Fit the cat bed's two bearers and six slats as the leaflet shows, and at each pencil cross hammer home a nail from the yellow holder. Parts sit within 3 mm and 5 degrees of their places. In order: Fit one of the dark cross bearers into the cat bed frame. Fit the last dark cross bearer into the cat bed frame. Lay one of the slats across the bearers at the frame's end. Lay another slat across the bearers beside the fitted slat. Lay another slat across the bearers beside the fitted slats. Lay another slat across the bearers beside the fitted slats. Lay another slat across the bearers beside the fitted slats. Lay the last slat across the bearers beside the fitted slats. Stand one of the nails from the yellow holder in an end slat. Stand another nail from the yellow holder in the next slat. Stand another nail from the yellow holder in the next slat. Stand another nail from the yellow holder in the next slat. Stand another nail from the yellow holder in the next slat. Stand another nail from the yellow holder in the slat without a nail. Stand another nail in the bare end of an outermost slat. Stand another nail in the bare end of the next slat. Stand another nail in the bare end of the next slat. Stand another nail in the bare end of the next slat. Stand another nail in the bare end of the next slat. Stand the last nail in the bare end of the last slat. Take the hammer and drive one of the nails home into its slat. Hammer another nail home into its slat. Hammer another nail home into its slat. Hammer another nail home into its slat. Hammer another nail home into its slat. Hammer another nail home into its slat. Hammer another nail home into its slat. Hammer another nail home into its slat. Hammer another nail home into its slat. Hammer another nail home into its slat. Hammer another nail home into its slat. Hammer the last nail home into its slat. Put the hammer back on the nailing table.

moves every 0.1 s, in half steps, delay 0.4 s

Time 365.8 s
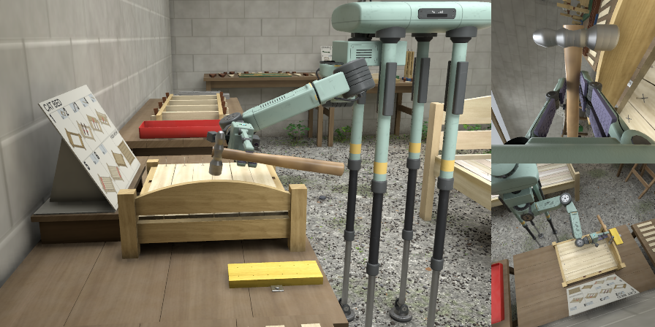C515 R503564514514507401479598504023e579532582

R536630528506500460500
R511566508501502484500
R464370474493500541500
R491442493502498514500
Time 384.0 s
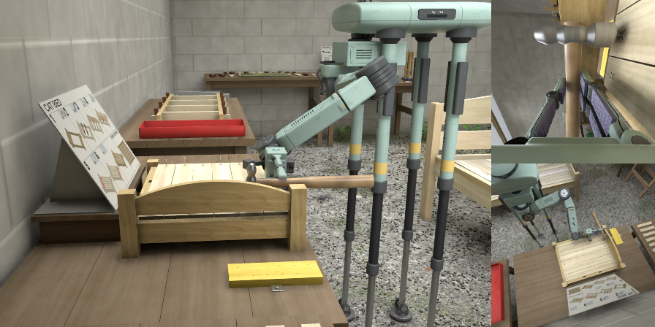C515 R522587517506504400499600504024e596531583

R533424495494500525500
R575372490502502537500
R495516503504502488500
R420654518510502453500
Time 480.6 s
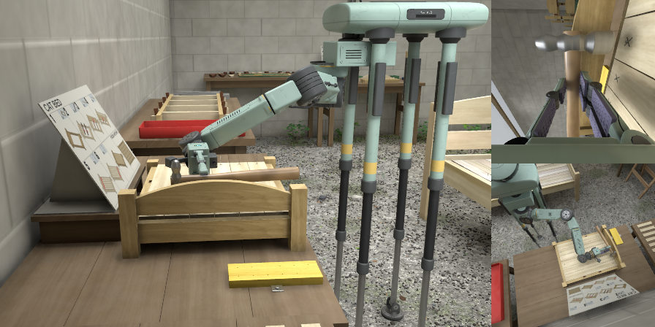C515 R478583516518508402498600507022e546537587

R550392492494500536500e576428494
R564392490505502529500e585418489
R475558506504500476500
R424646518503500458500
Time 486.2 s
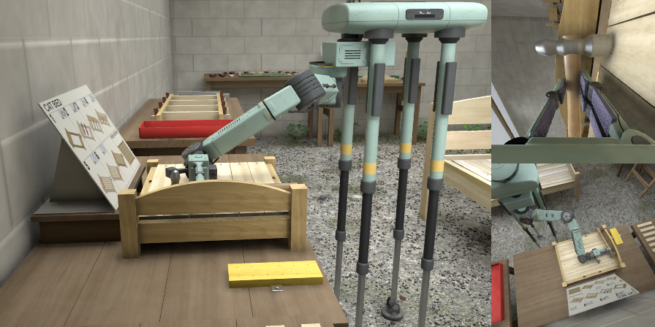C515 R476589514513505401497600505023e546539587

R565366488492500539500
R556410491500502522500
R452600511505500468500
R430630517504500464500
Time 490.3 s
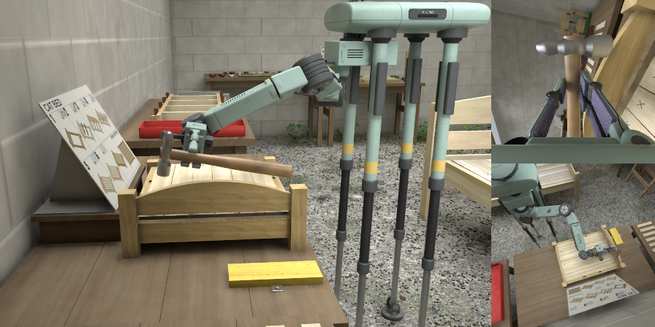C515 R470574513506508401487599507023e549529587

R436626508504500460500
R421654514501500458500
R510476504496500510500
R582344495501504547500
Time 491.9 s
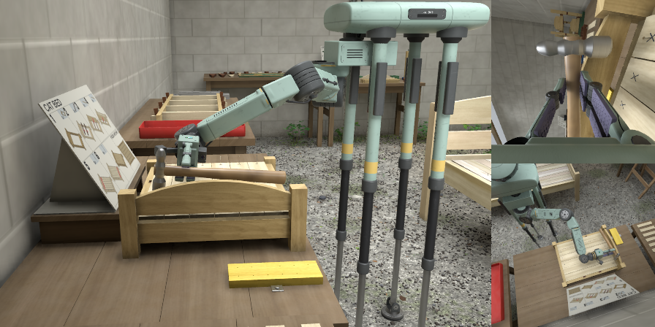C515 R465584513507508401496600508023e544535588

R411678514504500448500
R456582511501502478500
R553386496494502536500
R579358490502504539500
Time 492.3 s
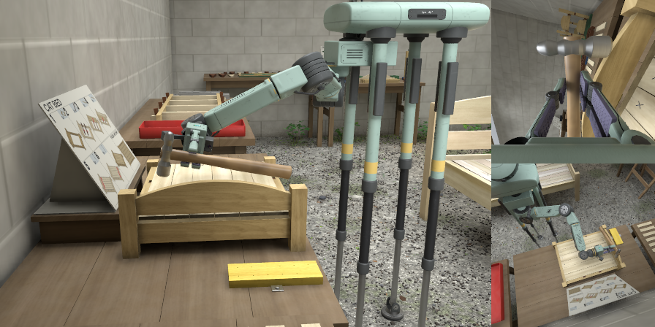C515 R472570512506507400482598506023e550529587

R503500496501500496500
R417664511506498450500
R441612513501500470500e422568520
R536418500494502525500e553438488
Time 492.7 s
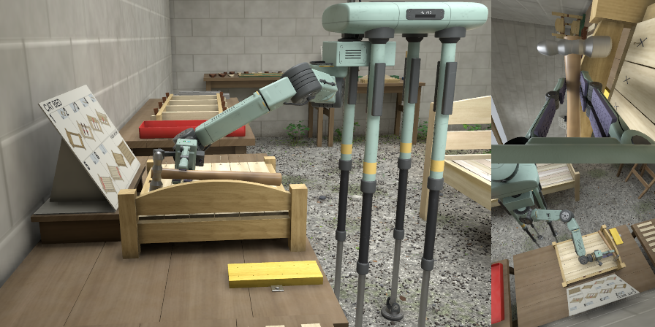C515 R469574513505505400484599505023e543535588

R584346493501504545500e616386472
R519464495503502507500e527472494
R430640509507502457500
R427642513
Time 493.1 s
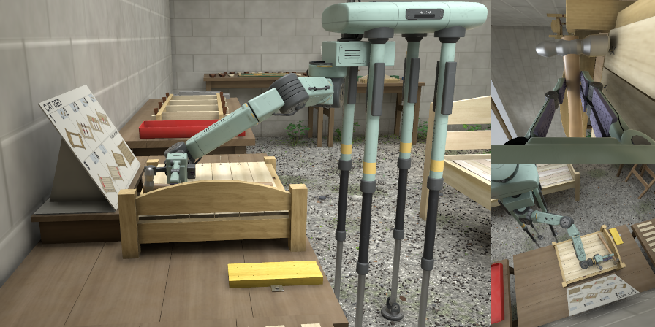C515 R462586514507505400496600504023e535543591

R520456501496500512500
R582344495501504545500
R540420492499500520500
R446610508503498466500
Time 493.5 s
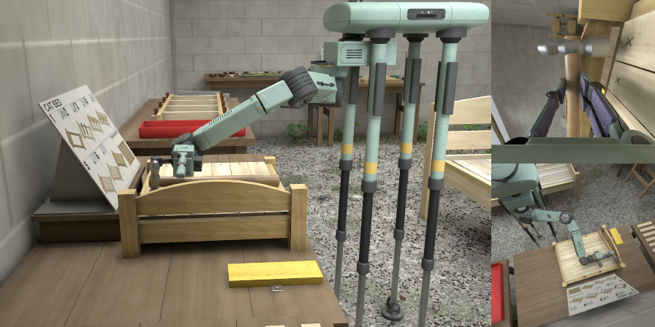C515 R462588513507506400499600506024e540538589

R417666515503500454500
R495502505498502502500e498494502
R578346494501506547500e609384475
R558366493500502526500
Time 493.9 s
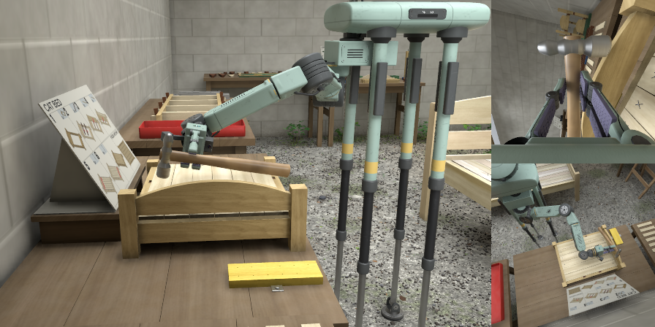C515 R470574513506508400486599507023e549529587

R472498512505500479500
R428588521507500459500
R460572512502500476500
R495526503
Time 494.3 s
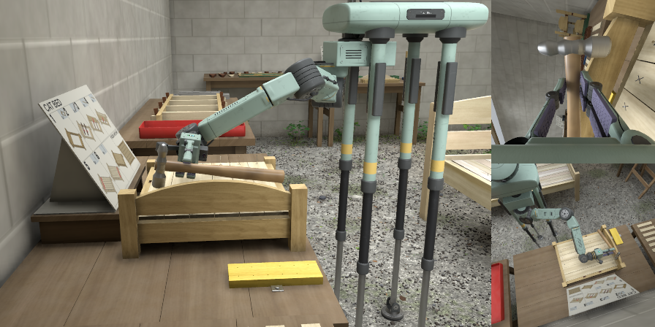C515 R472570513506504400480598503023e545532588

R504506501
hold
hold
hold
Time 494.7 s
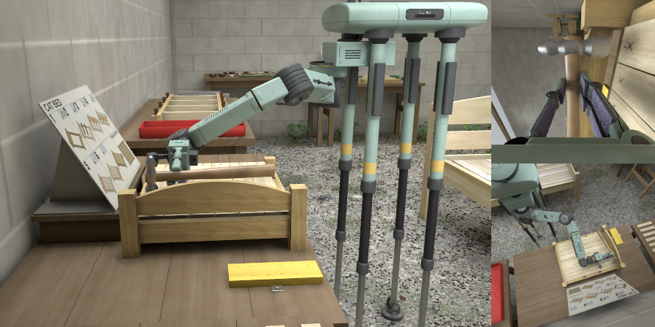C515 R463581515507507400499600507023e538536590

hold
R534428487495512530500
R556390479490520549500
R512508488497516508500
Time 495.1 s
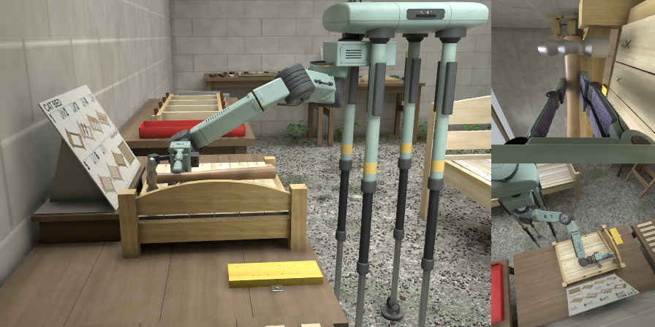C515 R463582515507507400499600507023e538536590

R444662509505506456500
R466574509501500482500
R544378493494500538500e568422495
R529438497500502514500
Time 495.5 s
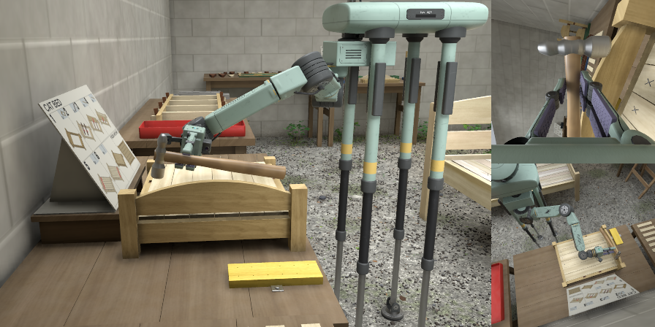C515 R470568512497504400480598504023e550528587

R456622511504500460500
R460592510501500478500
R542382492494500538500
R543410495504502523500
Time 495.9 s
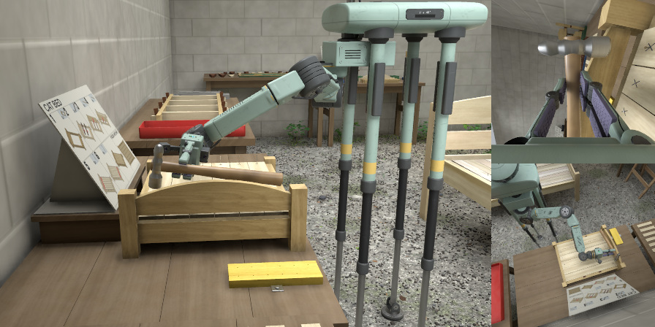C515 R470570512496504400481598504023e549531587

R467598507505500466500
R447622512501500468500
R527416496491500529500e547444497
R550386494503504531500
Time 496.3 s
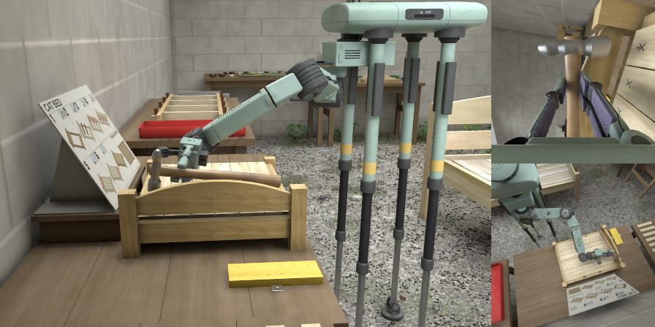C515 R469571512496504400481598504023e548532587

R479562503504500474500
R443642513504500460500
R510462502496500515500
R554368492502502537500
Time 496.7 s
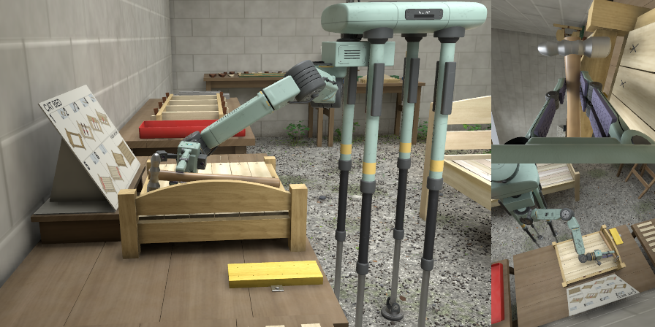C515 R468572513496503400482598503023e546533587

R496514497502500488500
R439646513505500458500
R491512505498500502500
R556356491493500541500e579414490
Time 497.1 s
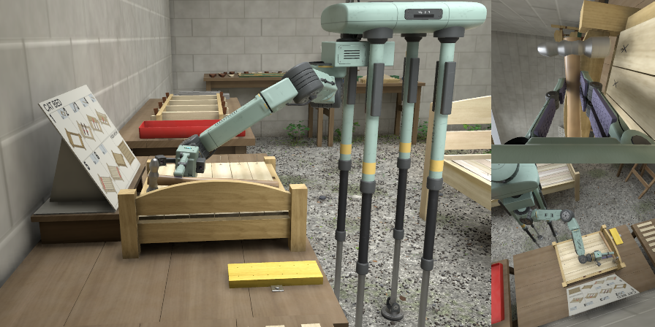C515 R467575513496503400485599504023e545535588

R517472497500500502500e508480501
R444644511505500456500
R475552506500500490500
R552362492493500541500
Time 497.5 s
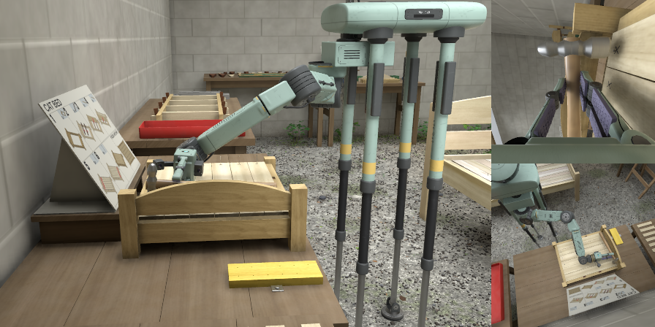C515 R466579513496504400487599505023e543537588

R531438495500502512500
R450628510505500458500
R458592510501500478500
R541384494494500538500e566426494
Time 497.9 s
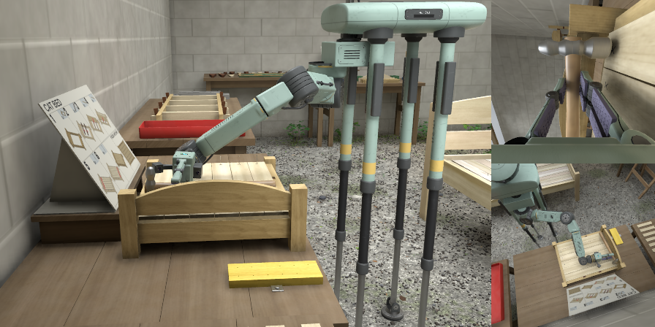C515 R465582514497505400490599505023e542537589

R544408493502502523500
R463606506504500464500
R447622512501500468500
R529414498493500529500
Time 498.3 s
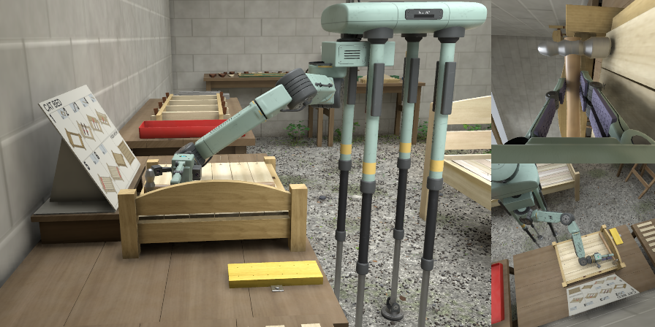C515 R463585514497505400493600506023e541539589

R552386494503502529500
R477566502504500474500
R440642511504500460500
R508464501496500515500e522466501
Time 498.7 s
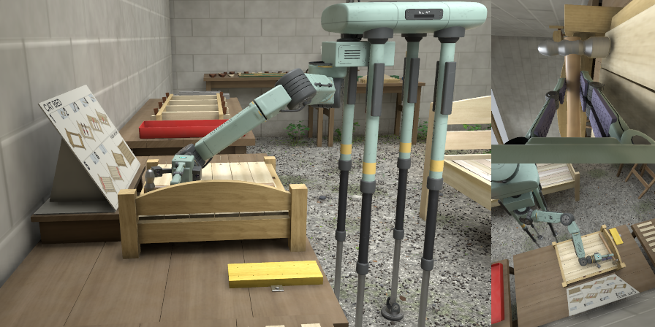C515 R462587514497505400495600505023e540539589

R561336496497502542500e596406485
R518418503500500500500e535470493
R449572518508502461500
R447598516505502466500
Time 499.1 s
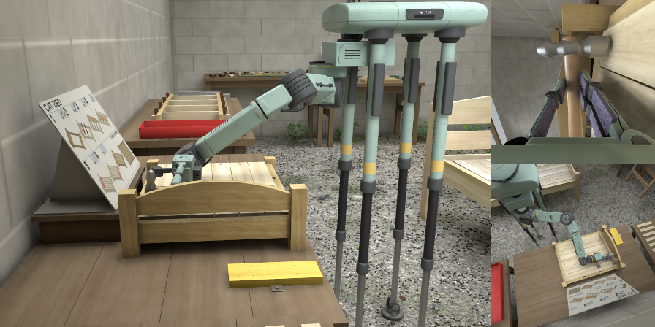C515 R462589514497505400497600505023e541539589

R489538506
R506506501
hold
hold
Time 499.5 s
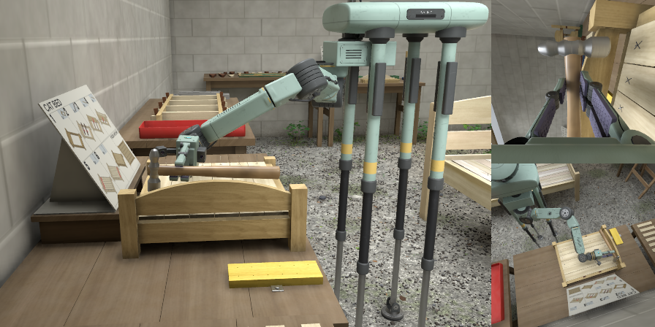C515 R463580515497507400498600507023e547533588

R500498500
hold
hold
R546436477498490526500
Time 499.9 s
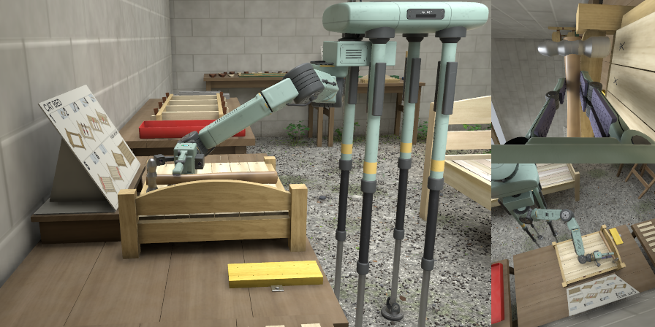C515 R463583515496507400499600507023e544536588

R577396460495482544500
R526488474498484512500
R429648515504494460500
R423642526
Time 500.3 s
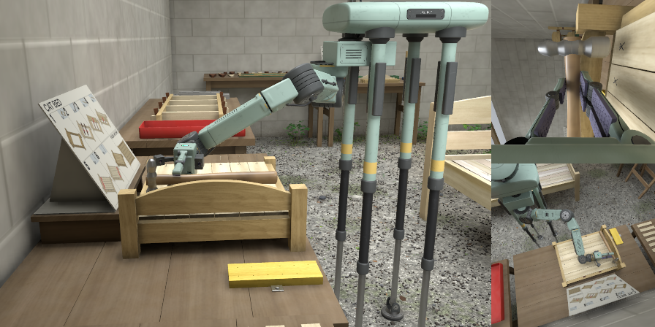C515 R463583515497507400498600507023e544536588

R521460497498500512500
R591348478501502543500e616392470
R534440487500502512500e540454490
R430628519507502459500
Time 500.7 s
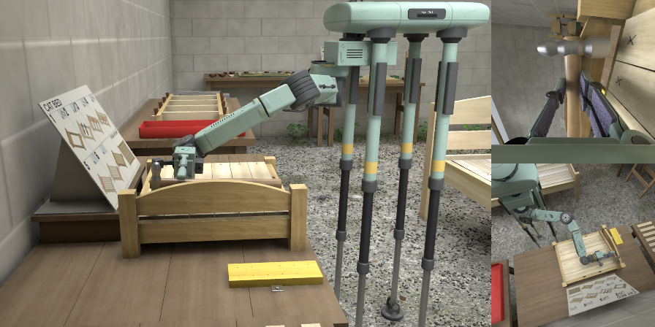C515 R462590512506506400499600506024e541541588

R421642526506502460500
R518460499496500512500
R587350477507506544500
R532444487500500512500
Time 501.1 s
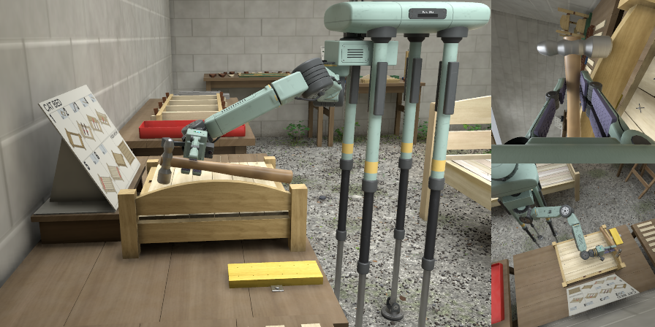C515 R470578510505507400487599506023e549533586

R428634521505498458500
R425632525502500464500
R527440496495502519500e542454490
R586354479500504540500e612392471
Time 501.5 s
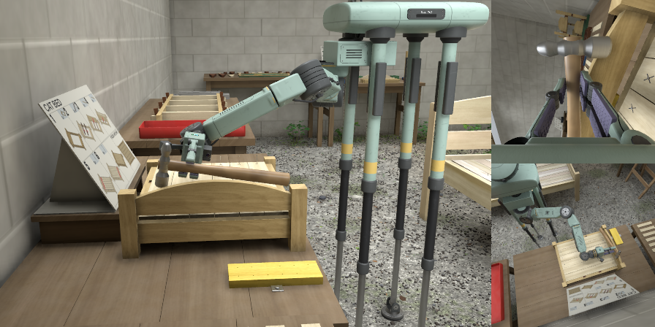C515 R473571510504506400480598505023e549533587

R517472493502502502500e517476497
R417656525510502453500
R440602519504502472500
R553394486493500531500
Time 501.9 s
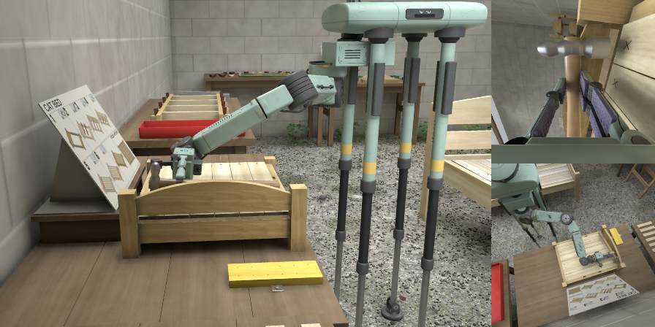C515 R468578511505505400486599504023e541540588

R578368480501504535500
R492518501502500490500
R410662528504498452500
R461566514499500484500
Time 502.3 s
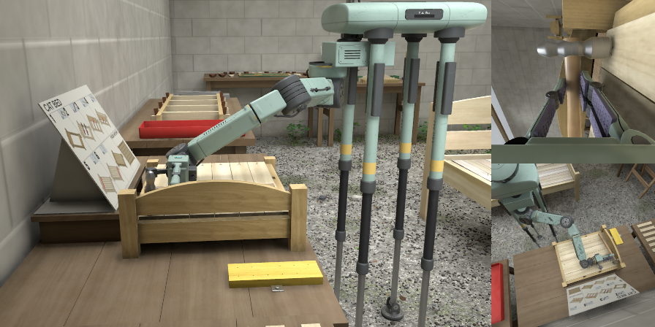C515 R463587513506506400494600506023e537544590

R572362481493502541500e595408477
R572356481503504531500e599394477
R482480513503500484500e478486511
R424584532502498460500e411548524
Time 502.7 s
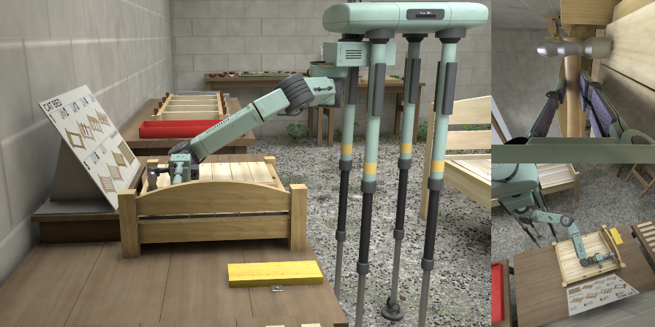C515 R462590512508502400500600502024e538543589

R450578522500500476500e437546516
R495528505e483520503
Re503508496
R498504500500500500500
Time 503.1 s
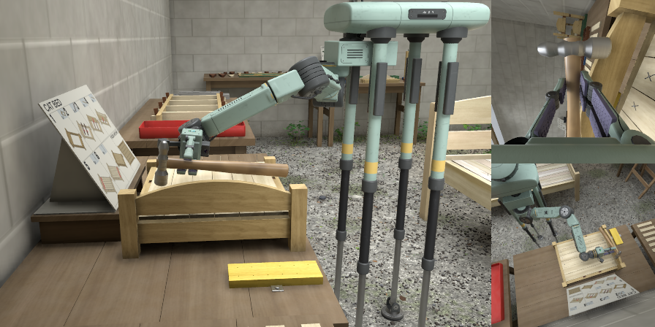C515 R466577512505508400493600507023e547532588

hold
hold
hold
R500496500
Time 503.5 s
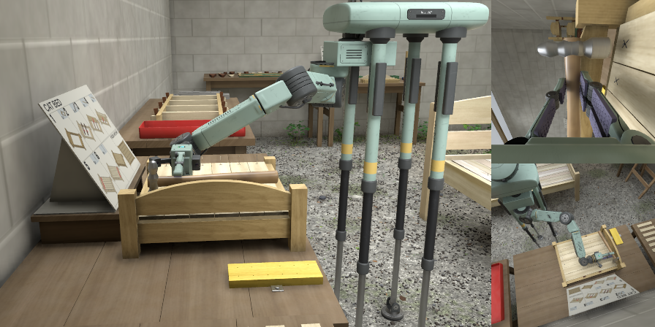C515 R463584514505507400499600507023e539538589

R499482504
R502468511
R515454521507498505500
R533452532517494509500
R562460542530490517500
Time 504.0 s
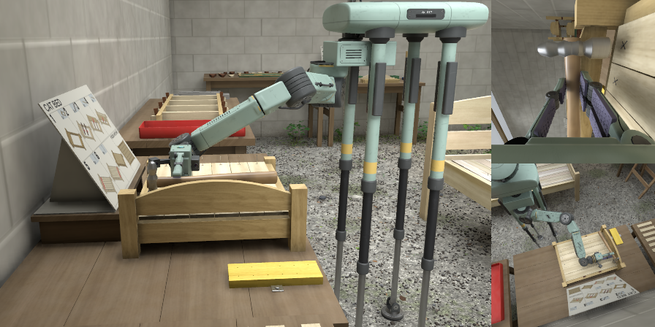C515 R463584514505507400499600507023e539538589

R583478552539486522500
R595490554545484525500
R594492556547484526500
R598492556548484528500e610470495
